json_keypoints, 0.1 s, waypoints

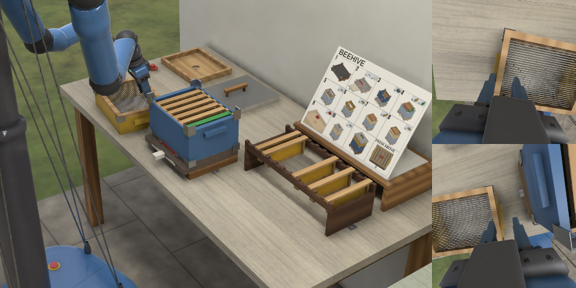R 501 22 174, 25 -10 -96, -35 -94 0, 36. L 586 280 142, 23 -8 -97, -36 -93 -1, 36. Base. Camera -1025 -1600 1381, 64 54 -54, 65 -76 1
{"right": {"points": [471.2, 34.1, 289.1, 511.3, 48.7, 173.5, 491.5, -4.0, 173.7]}, "left": {"points": [558.2, 289.4, 258.5, 576.0, 253.5, 141.9, 595.8, 305.7, 142.3]}, "base": [0.0, 0.0, 0.000]}

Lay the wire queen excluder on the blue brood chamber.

{"right": {"points": [473.3, 48.9, 271.7, 512.7, 64.4, 155.9, 492.9, 11.8, 155.8]}, "left": {"points": [567.1, 292.1, 256.1, 585.6, 255.7, 139.9, 605.9, 307.7, 140.2]}, "base": [-0.2, -0.7, 0.000]}
